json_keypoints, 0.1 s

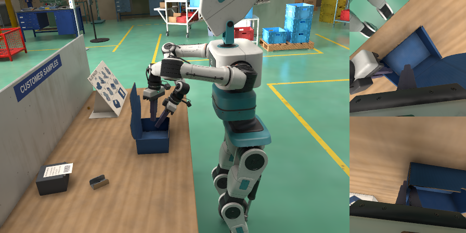R 441 -92 43, 58 -3 -81, 5 100 0, 8. L 456 9 132, 13 3 -99, 55 83 9, 0. Base. Camera 370 1442 820, -2 -90 -43, -100 5 -6
{"right": {"points": [371.5, -88.3, 141.1, 440.5, -106.4, 43.5, 441.9, -78.3, 43.4]}, "left": {"points": [441.0, 5.0, 251.4, 461.6, 16.9, 133.4, 450.7, 0.3, 131.5]}, "base": [0.0, 0.0, 0.000]}

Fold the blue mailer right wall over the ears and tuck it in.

{"right": {"points": [372.3, -88.7, 139.8, 440.5, -103.2, 41.7, 441.6, -82.9, 41.5]}, "left": {"points": [448.9, -9.7, 251.9, 464.3, -4.5, 132.6, 456.0, -22.7, 132.4]}, "base": [0.1, 0.0, 0.000]}
